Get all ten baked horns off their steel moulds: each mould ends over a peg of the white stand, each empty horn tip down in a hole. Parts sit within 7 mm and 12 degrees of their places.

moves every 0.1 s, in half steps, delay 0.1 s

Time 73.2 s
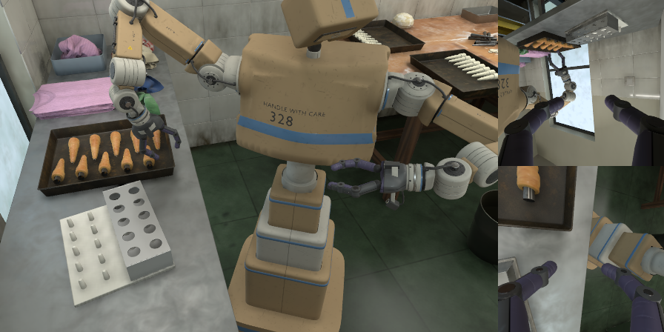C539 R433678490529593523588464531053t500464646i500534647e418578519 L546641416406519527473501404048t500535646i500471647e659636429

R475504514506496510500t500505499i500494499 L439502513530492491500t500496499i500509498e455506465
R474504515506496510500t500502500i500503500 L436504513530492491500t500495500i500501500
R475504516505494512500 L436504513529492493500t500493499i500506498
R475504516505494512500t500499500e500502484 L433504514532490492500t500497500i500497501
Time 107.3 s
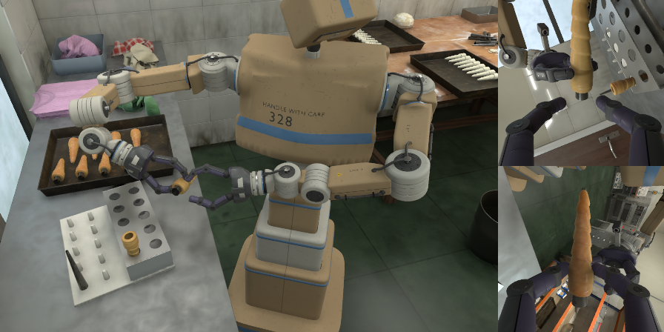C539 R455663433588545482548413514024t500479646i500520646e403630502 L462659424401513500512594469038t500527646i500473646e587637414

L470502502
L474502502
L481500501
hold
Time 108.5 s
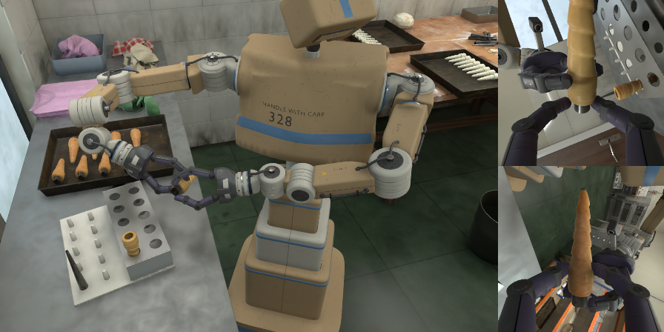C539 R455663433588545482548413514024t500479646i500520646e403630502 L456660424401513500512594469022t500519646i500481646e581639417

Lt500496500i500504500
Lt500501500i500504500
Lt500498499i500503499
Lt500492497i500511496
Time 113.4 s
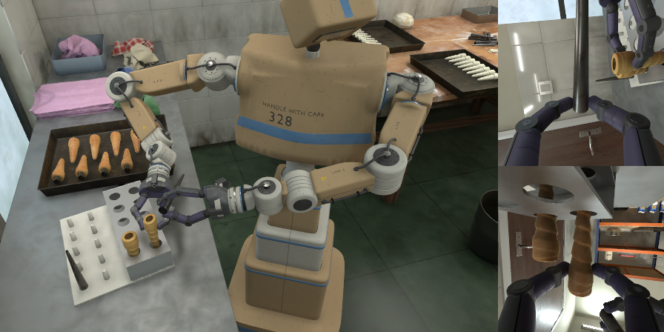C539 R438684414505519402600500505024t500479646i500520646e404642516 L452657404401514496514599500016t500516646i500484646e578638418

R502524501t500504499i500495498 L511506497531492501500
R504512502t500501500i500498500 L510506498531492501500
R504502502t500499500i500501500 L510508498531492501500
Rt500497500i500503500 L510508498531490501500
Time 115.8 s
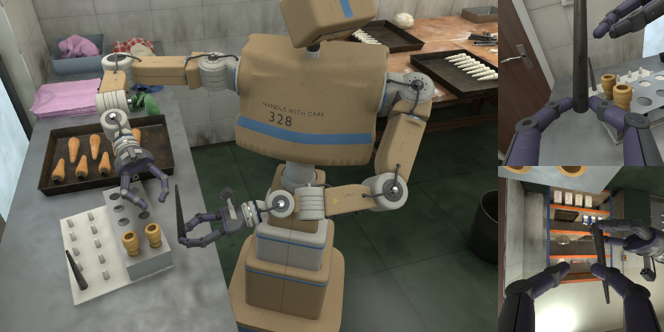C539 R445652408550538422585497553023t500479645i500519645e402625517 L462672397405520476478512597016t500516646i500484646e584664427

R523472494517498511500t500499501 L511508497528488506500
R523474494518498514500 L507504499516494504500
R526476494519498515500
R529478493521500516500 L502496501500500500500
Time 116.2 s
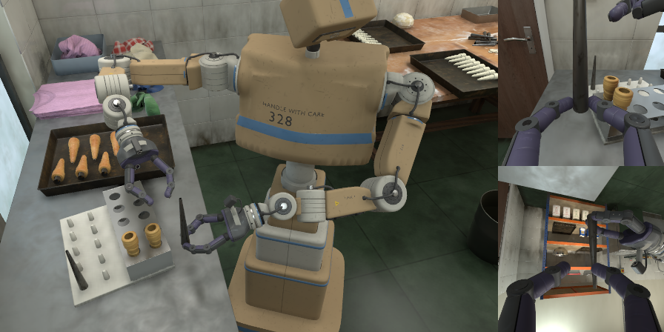C539 R449647406547552429584497554026t500478646i500521647e402621507 L463674396406520474472495596016t500516646i500484646e585666428

R532480492520500518500
R537486486520498518500
R537490481520496518500
R527494487514498512500
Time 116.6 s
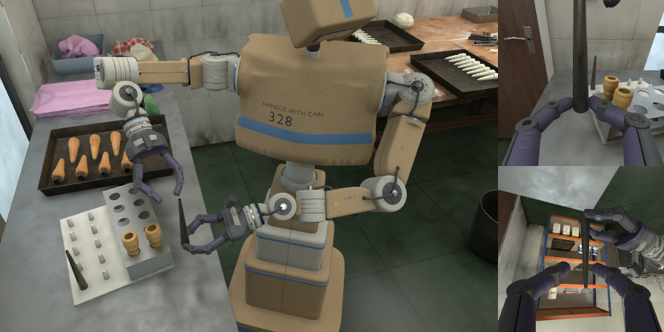C539 R456644403541567438584499555027t500478646i500521647e407613491 L463673396406521474472495596016t500516646i500484646e585665428

hold
L502496505500500500500
hold
hold
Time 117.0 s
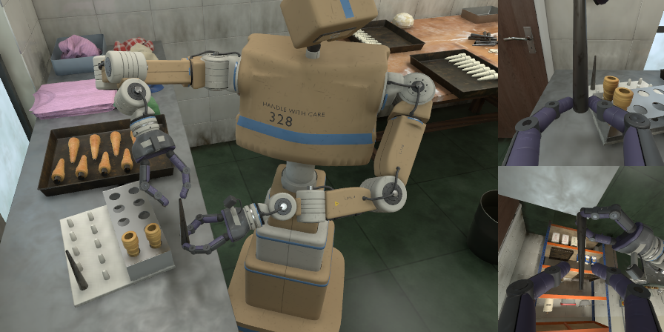C539 R457644402538571441584500555027t500478646i500521647e408612488 L463673396406521474472495596016t500516646i500484646e585666428

L504498500
L504498500
L504498500
hold
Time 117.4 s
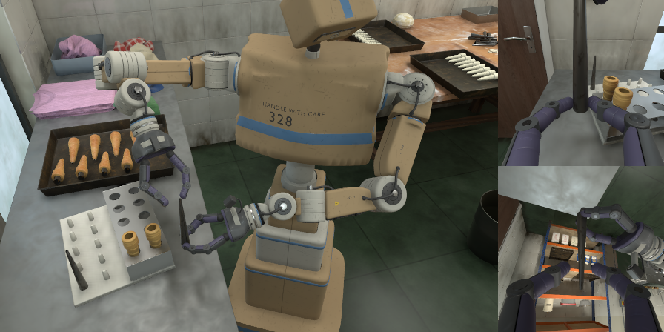C539 R458644402538571441584500555027t500478646i500521647e408612488 L464674396406521474472495596016t500516646i500484646e585666428

hold
R511506492498496504500
R519516481497494505500e508500481
R521522477
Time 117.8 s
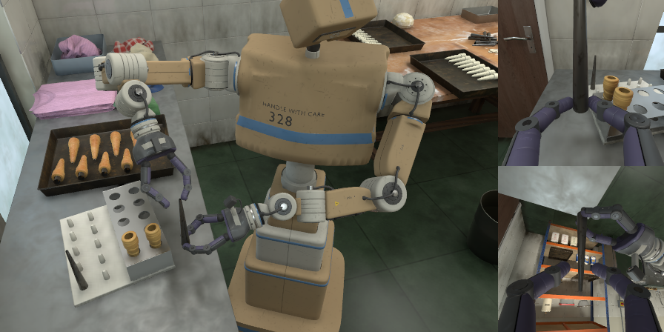C539 R459647400539571442582502557027t500478646i500521647e409612486 L464674396406521474472495596016t500516646i500484646e585666428

R518522480
R515520485
R511514488
R510506494
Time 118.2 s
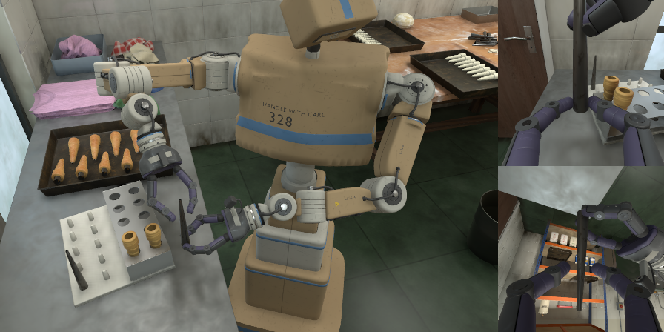C539 R462651396539571442582502557027t500478646i500521647e410613483 L464674396406521474472495596016t500516646i500484646e585666428

hold
hold
Rt500505500i500495500
hold
R502498501t500505500i500495500
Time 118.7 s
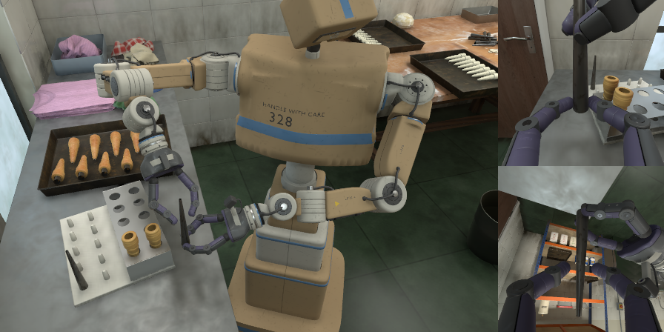C539 R462652396539571442582503557022t500480646i500520647e411614482 L464674396406521474472495596016t500516646i500484646e585666428

Rt500505500i500495500
Rt500505500i500495500
Rt500505500i500495500
Rt500505500i500494500
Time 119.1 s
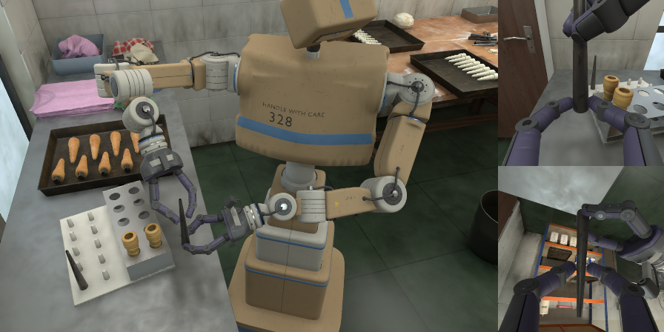C539 R462652395539571441582503557010t500487646i500514647e411614482 L464674396406521474472495596016t500516646i500484646e585666428

Rt500501500i500499500
Rt500504498i500494497
Rt500506497i500490495
hold
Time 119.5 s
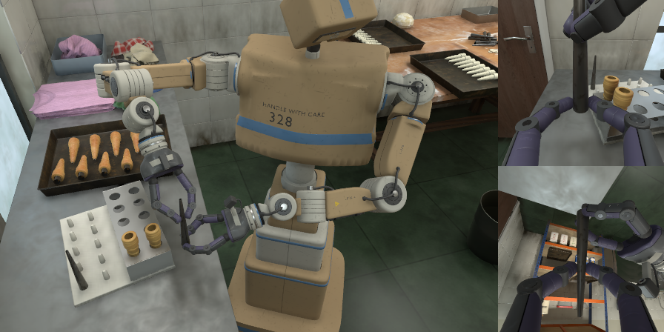C539 R462652395539571442582503557007t500488646i500512647e411614482 L464674396406521474472495596016t500516646i500484646e585666428

Rt500507497
hold
hold
Rt500506498
R503496504
R503494504
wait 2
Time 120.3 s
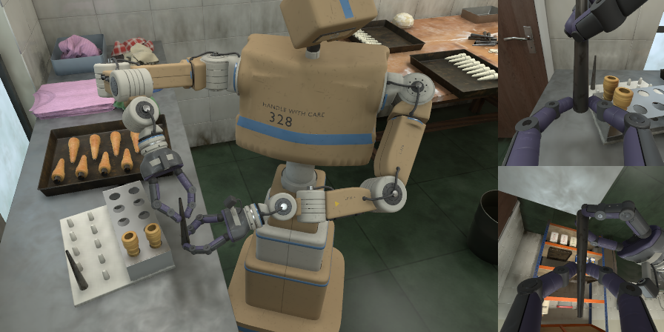C539 R462652396538571441582503557006t500489646i500512646e410614483 L464674396406521474472495596016t500516646i500484646e585666428

hold
Lt500497499i500505498
Lt500501500i500501500
Lt500502500i500498500
Lt500504500i500496500
Lt500509500i500490500
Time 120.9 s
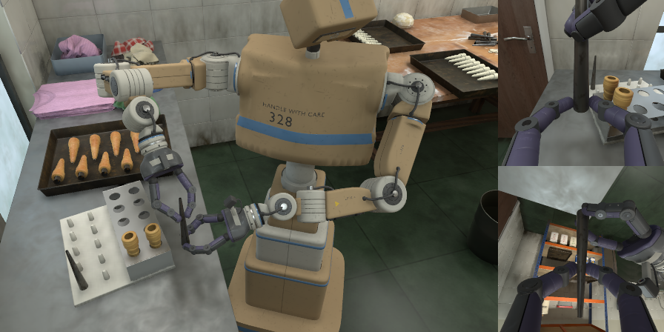C539 R462652396539571441582503557006t500489646i500512646e410613482 L464674396406521474472495596019t500518646i500483646e585666428

Lt500509500
Lt500506500
hold
R485498499499510497500 L513494505
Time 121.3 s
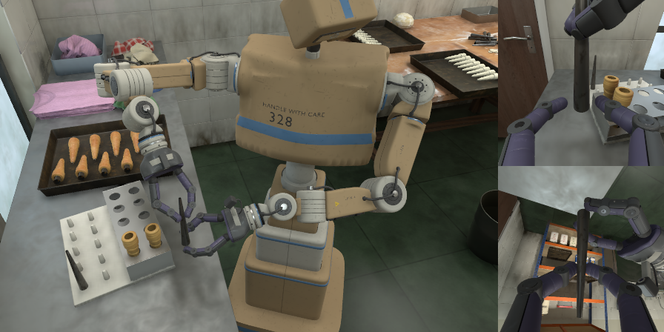C539 R462652396539571441582503557006t500489646i500512646e410613483 L464674396406521474472495596037t500527646i500474646e585666428

R454500489497530494500 L533490511
R432508484496546491500 L546488516
R425520483494554490500 L551486516
R422528485494556490500 L541488513
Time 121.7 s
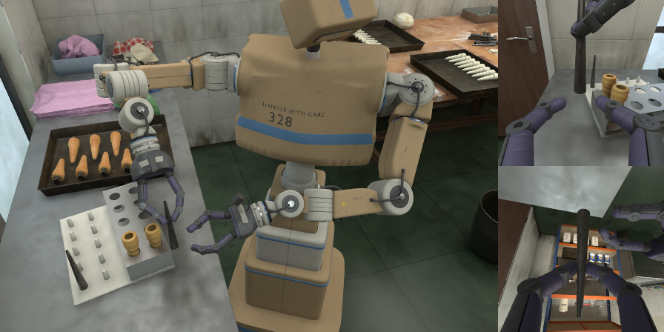C539 R451653392526568432594499535006t500489646i500512646e408617487 L471672398406521473472495596037t500527646i500473646e593669427

R421532491495556493500 L520494506
R416536500496556495500 L506496501
R414536508498554499500
R411540518502554501500
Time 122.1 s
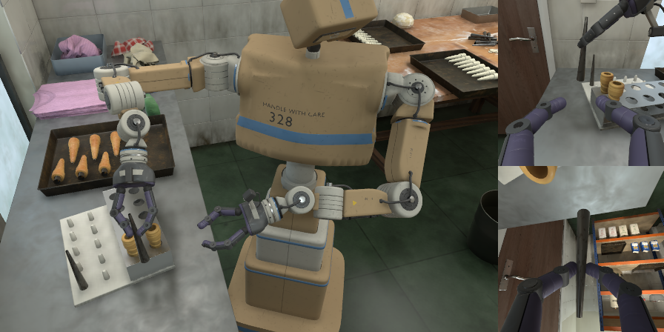C539 R431661391499565424600494494006t500489646i500512646e406621491 L474671399406521473472495596037t500527646i500473646e595670427

R409544526507552504500e500500496
R419550529511544506500e503502490
R437560525510530507500
R458552519506518506500
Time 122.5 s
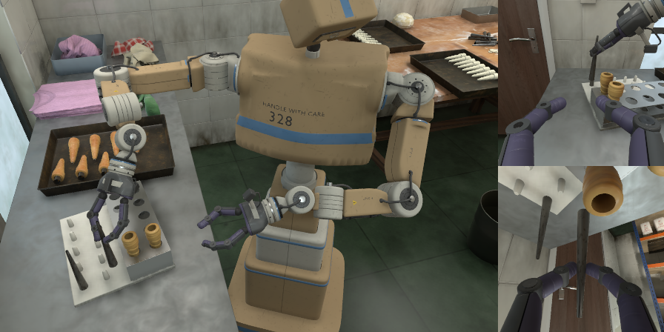C539 R412672396472568433592498460006t500489646i500512646e406623491 L474671399406521474472495596037t500527646i500473646e595670427

R484522509
R500502504
hold
hold
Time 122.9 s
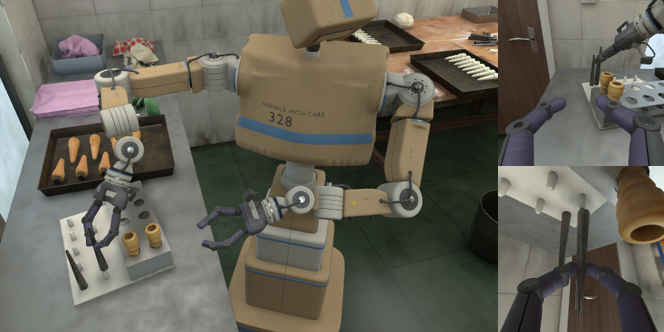C539 R407678397468569435590500455006t500489646i500512646e406625491 L474671399406521474472495596037t500527646i500473646e595670427

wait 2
L501496503
hold
L501496503
hold
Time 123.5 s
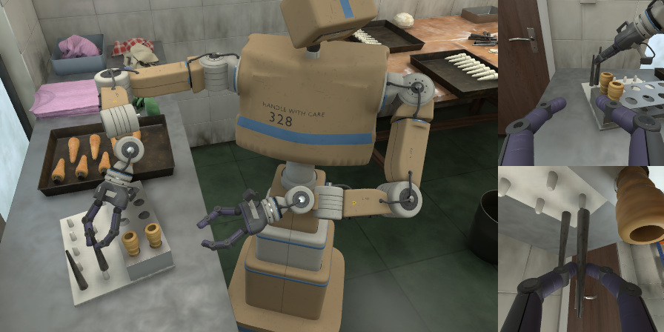C539 R407678397468569435590500455006t500489646i500512646e406625491 L474671399406521474472495596037t500527646i500473646e595669427

hold
R500498500502500501500
R499502497504498502500
R499516497
R502530501 L504498502498500499500
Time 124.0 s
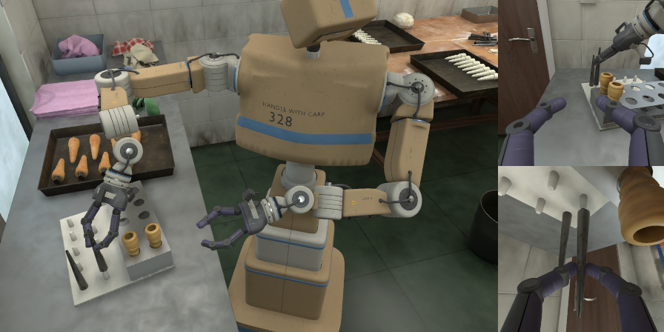C539 R407680397468570436590502456006t500489646i500512646e406625490 L474671399406521474472495596037t500527646i500473646e595669427

R504532502 L502496505489502499500
R504528502 L502494508481504497500
R504520502 L503494511475506496500e504486488
R504512502 L501492514475508496500e502486488
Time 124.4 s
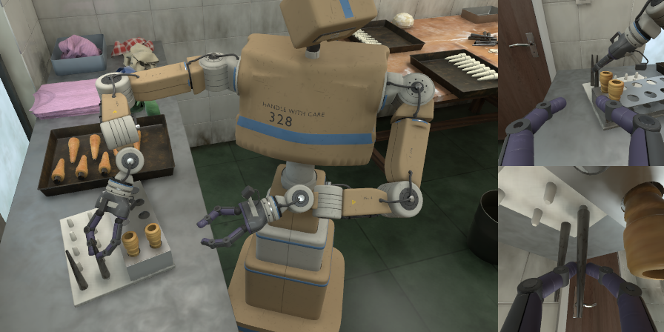C539 R407687397468570436590501456006t500489646i500512646e406628491 L474671400406520474475507596037t500527646i500473646e596668426

L500492516475508496500
Rt500505498i500493498 L500494516475506496500
R504496502t500502499i500498499 L501492514475506496500
R502492505t500499500i500501500 L500490516476508494500
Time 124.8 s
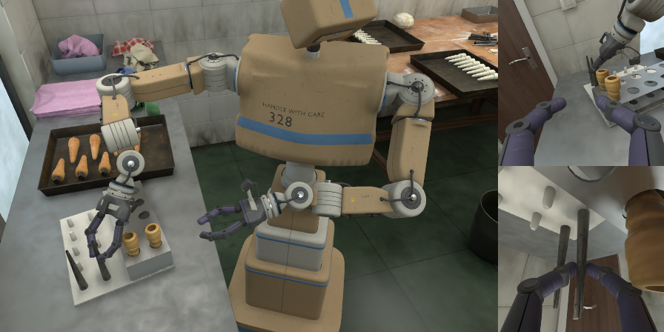C539 R407688397468570436590501456007t500488646i500512647e406629491 L473670403405518475480526594037t500527646i500473646e596667425

R503472524500494500500t500497500i500503500 L500490516475508496500
R504452548498488499500t500495500i500505500 L501492519475506496500
R499454570499482502500t500492500i500508500 L501490519477506497500
R492466582497476505500i500505500 L500490521475508496500
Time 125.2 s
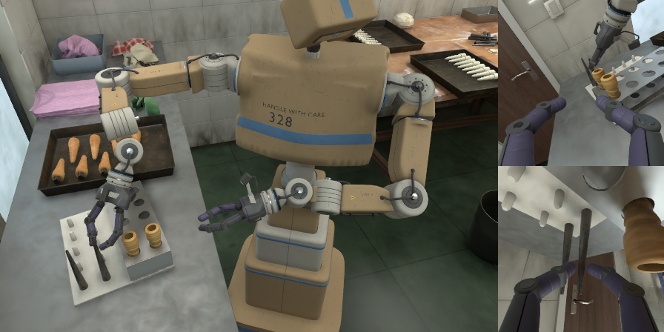C539 R407681406473569433593502464017t500483646i500517647e403626502 L473668407404517477486544589037t500527646i500473646e597665423

R489480587498474508500 L499490518475508496500
R488486591502474510500i500501500 L500492516475506496500e498486492
R489492589502476513500 L500492516477506497500e498486492
R488498591503476515500t500496500i500504500 L500490516476506498500e497488494
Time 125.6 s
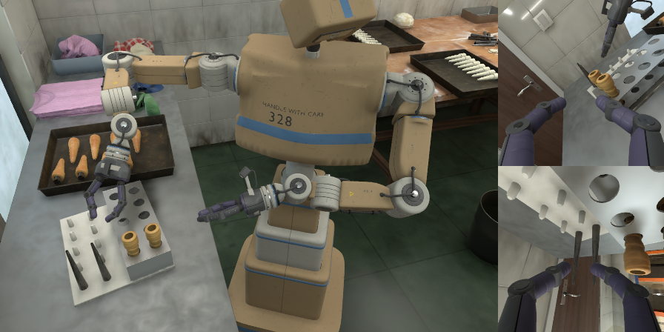C539 R404678425480568429598509482024t500479646i500520647e403624527 L472667410404516478492560580037t500527646i500473646e597663422

R488502594505478516500 L499492518476506498500
R488504594507482517500t500495500i500505500e531494594 L499492518477506497500
R487506600511484522500t500495500i500506500 L499492518477508497500
R489506605515484526500t500495500 L499490518477508497500
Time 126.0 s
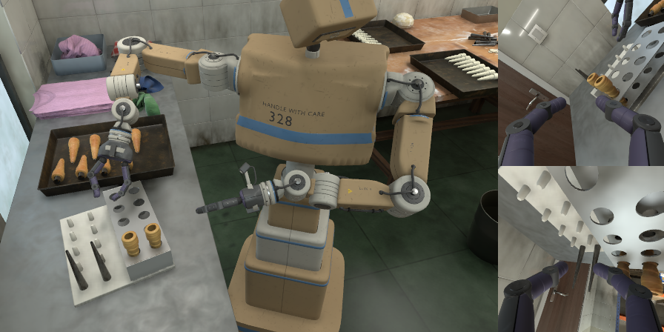C539 R401680446481569430597524497035t500474646i500525647e410622549 L471666414403515481498574567037t500527646i500473646e596661421

R492510609525488529500t500493500i500507500 L499490518477506497500
R491512611532490529500t500496500 L499490518474506497500
R493512598534494525500t500496500i500505500 L499492518476506498500
R494510583534498521500e512478511 L498492517476506498500
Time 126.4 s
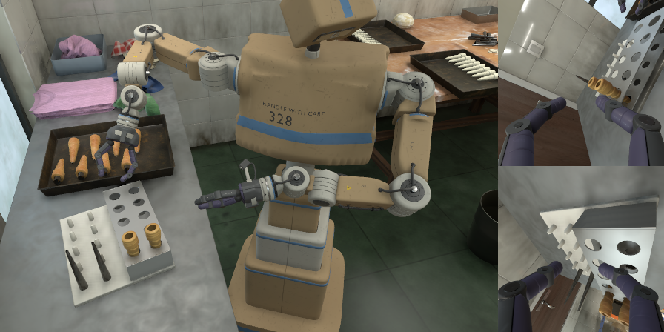C539 R398683469471577444590542511047t500468646i500532647e419617562 L471664418402513483502585553037t500527646i500473646e596659420

R497506557529500513500e497486494 L498490517476506498500
R499504536520502509500 L497490519476506498500
R500502525515502506500 L497490519476506498500
R500500521512502504500 L499492520477506497500
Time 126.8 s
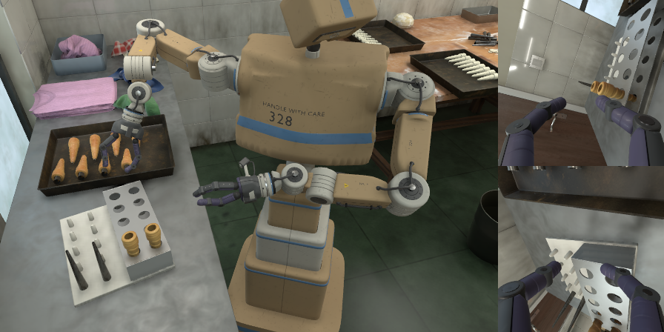C539 R397685479464583457586547519050t500466646i500533647e419614562 L469663421402512485506593536037t500527646i500473646e594658419

R501500519512502502500e493460483 L499492520476506498500
R501500519511502501500e501422473 L499490518476506498500
R501500519511502501500e507394461 L498490517476506498500
R502498517510502503500e512380439 L497490519476506498500
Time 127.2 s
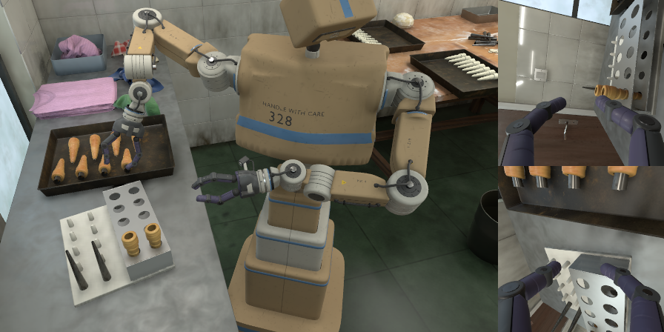C539 R397685483463586465586546521050t500466646i500533647e419599556 L468661425401511487509598518037t500527646i500473646e593655418

R502500517511502501500e518382419 L497492519476506498500
R502500517511500501500e521394402 L495492518476506498500e487484495
R502500517512500502500e520420404 L494490520475506500500e486482497
R503502520513500500500e514446414 L494490520475506500500
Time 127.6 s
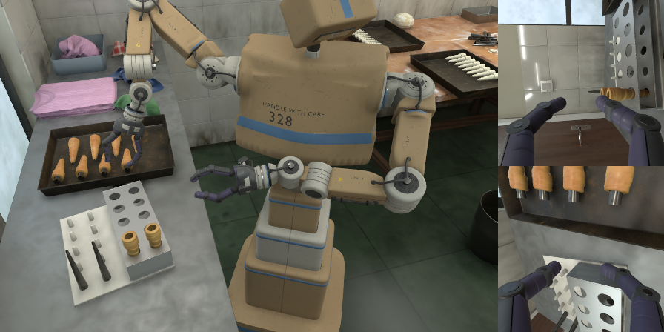C539 R397686486461588473585546525050t500466646i500533647e423576536 L467660429401509489510600499037t500527646i500473646e591652417

R504504522514502499500e506472442 L494492520476506498500
R502502526516502500500e500488462 L492490519475506500500
R503506533524504497500e492502468 L488494518475506500500
R503508540534508496500e483510464 L487492516478504499500
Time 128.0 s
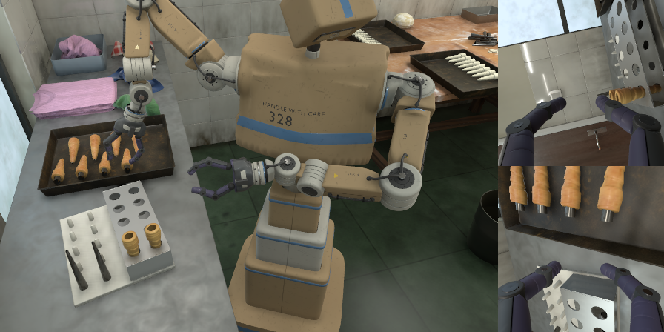C539 R397687492462591486587541529050t500466646i500533647e424572527 L464659433401508492510598480037t500527646i500473646e588649417

R501512548540512494500e474520455 L493494510487502500500
R498518554541514490500e467530451
R494528558538518489500e466536454
R492532557531520489500
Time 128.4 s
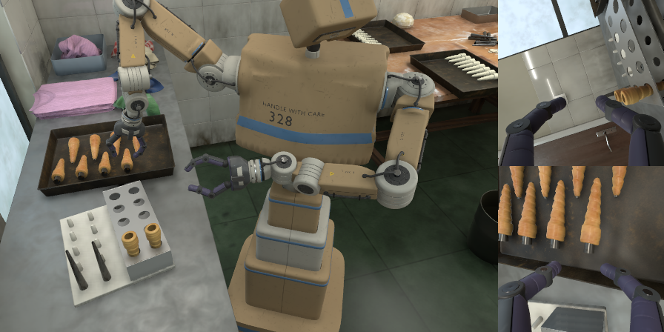C539 R396692504468593517592526530050t500466646i500533647e418578518 L463659434401508492510596474037t500527646i500473646e586649418

R496520537517514493500
R501504514
hold
hold
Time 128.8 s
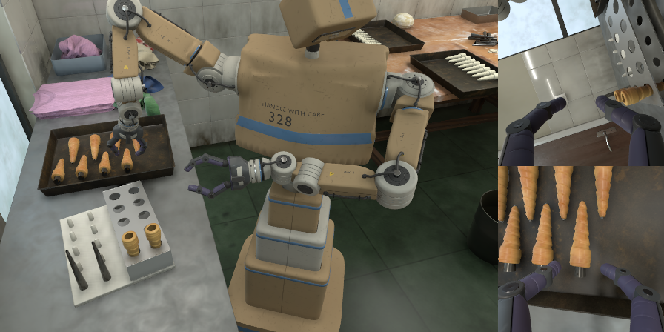C539 R395695509473593526594521526050t500466646i500533647e416581515 L463659434401508492510596474037t500527646i500473646e586649418

R502498501
hold
R497508505
R491524513
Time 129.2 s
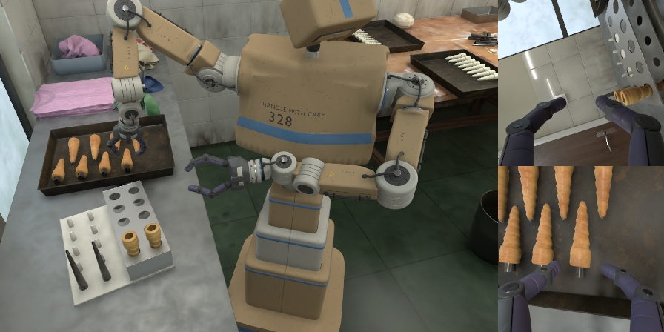C539 R395696509473593526594521526050t500466646i500533647e415582515 L463659434401508492510596474037t500527646i500473646e586649418

R487534516500498500500
R489532512
R492526511
R494526511
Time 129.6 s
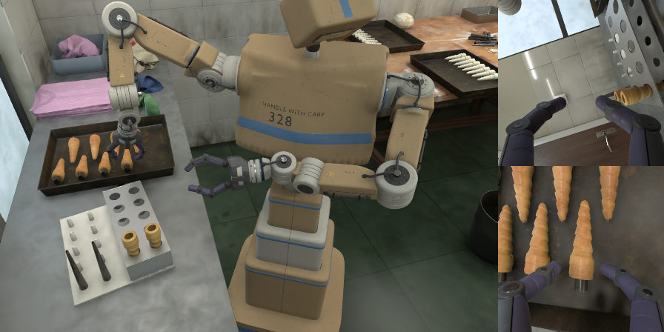C539 R392704512473593526594520526050t500466646i500533647e411588516 L463659434401508492510596474037t500527646i500473646e586649418

R495526509
R496520507
R497512505
hold
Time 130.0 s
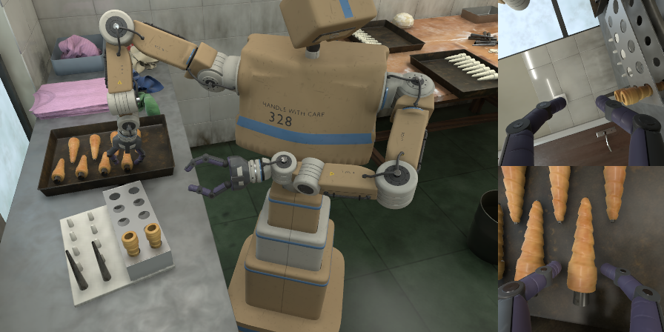C539 R391709513473593526594520526050t500466646i500533647e409593516 L463659434401508492510596474037t500527646i500473646e586649418

Rt500505500i500495500
hold
Rt500506500i500495500
R501496503t500506500i500495500
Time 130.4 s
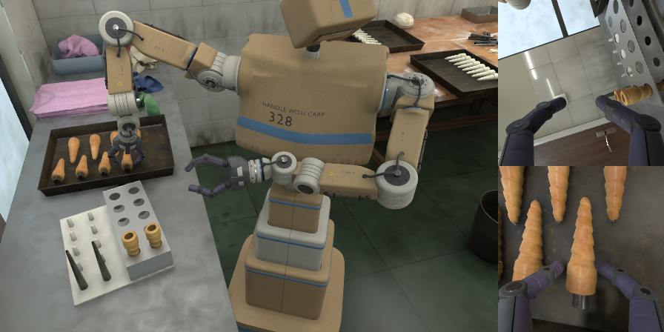C539 R391709513473593526594521527041t500471646i500529647e408593516 L463659434401508492510596474037t500527646i500473646e586649418

Rt500506500i500495500
Rt500506500i500495500
Rt500506500i500495500
Rt500501500i500498500
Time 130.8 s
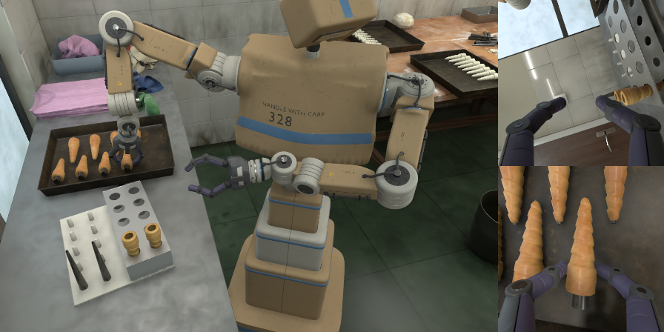C539 R391709513472593526594521527030t500478647i500525647e409593516 L463659434401508492510596474037t500527646i500473646e586649418

Rt500504498i500493498
Rt500506497i500490496
R510484494498502499500i500490497
R522458480495506497500t500507498
R534442462491516495500
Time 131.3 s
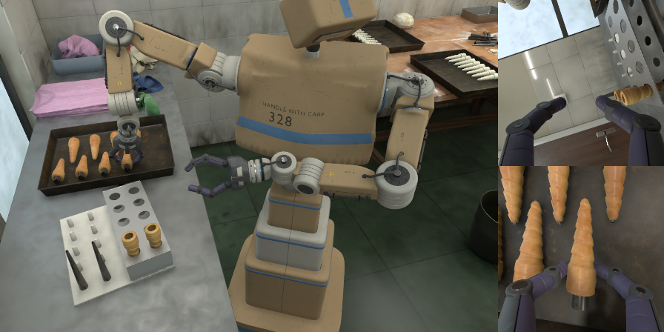C539 R392707512473593525595520525028t500478646i500523646e410590516 L463659434401508492510596474037t500527646i500473646e586649418

R544438447487526491500
R548446440484532487500i500491498e524462497
R549452433483536484500
R552458428484536480500
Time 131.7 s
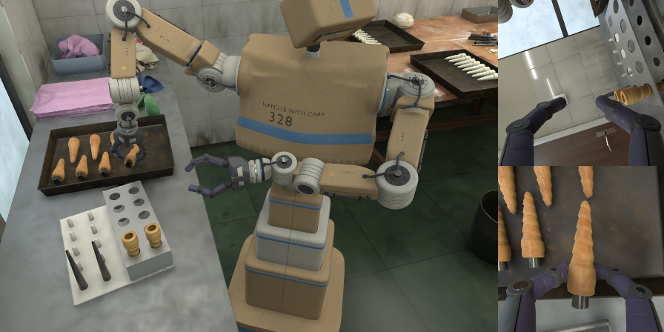C539 R401695500484597520599515504026t500479646i500522646e416580516 L463659434401508492510596474037t500527646i500473646e586648418

R553460426485532476500
R555462427488528476500
R556462426490524472500
R554462425492516468500
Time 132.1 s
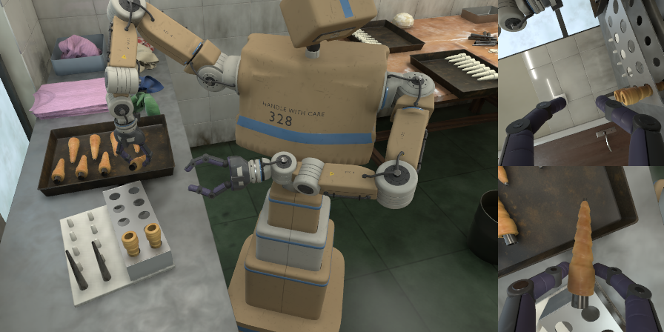C539 R413687484504599512598498480025t500480645i500522646e417579516 L463659434401508492510596474037t500527646i500473646e586649418

R552462428493510467500
R550462432494504465500
R549462433495498463500
R550460436495492463500
